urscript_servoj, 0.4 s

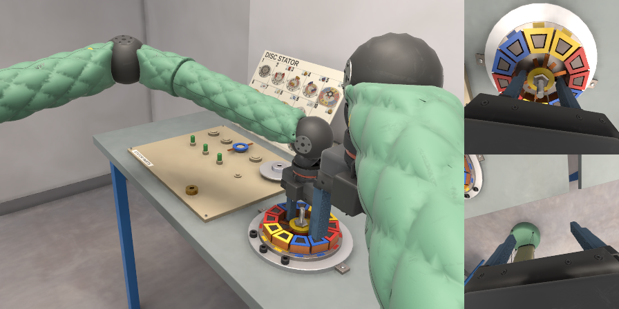R joints 108 76 -85 121 -75 106 -132, 587 -430 1123, 0 0 -100, 0 -100 0, 110. L joints 99 13 -104 84 99 -79 70, 819 -121 895, 0 0 -100, 1 -100 0, 60. Torso joints 583. Camera 245 -657 1437, 52 73 -44, 82 -57 2
servoj([1.8792, 1.3178, -1.4798, 2.1184, -1.3020, 1.8574, -2.2989]) # right
rq_move(0) # right
servoj([1.7198, 0.2258, -1.8190, 1.4677, 1.7336, -1.3721, 1.2142]) # left
rq_move(115) # left
set_torso([0.583])

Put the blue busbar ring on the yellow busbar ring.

servoj([1.8794, 1.3184, -1.4797, 2.1195, -1.3019, 1.8573, -2.2985]) # right
servoj([1.7466, 0.2315, -1.7922, 1.4701, 1.7538, -1.4082, 1.2115]) # left
